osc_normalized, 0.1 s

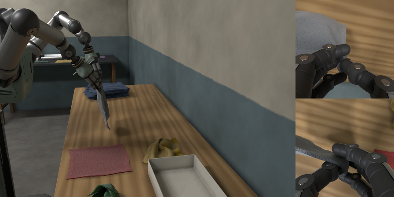R 501 -116 314, 57 20 -80, 33 -95 0, 0, tips 0 -8 145, 23 -7 143, 0 9 149, -23 -4 143. L 505 101 320, 26 0 -97, -7 100 -2, 0, tips 0 2 141, 23 -2 143, 0 -15 148, -23 -2 144. Base. Camera 488 -1581 674, 19 94 -29, 98 -19 0

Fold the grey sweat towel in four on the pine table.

[-0.036, -0.005, -0.031, -0.011, 0.017, -0.031, 1.00, 0.000, 0.000, 0.000, 0.000, 0.000, 0.000, 0.000, 0.000, 0.000, 0.000, 0.000, 0.000, -0.037, 0.015, -0.032, 0.010, -0.001, -0.024, 1.00, 0.000, 0.000, 0.000, 0.000, 0.000, 0.000, 0.000, 0.000, 0.000, 0.000, 0.000, 0.000, 0.000, 0.000, 0.000]
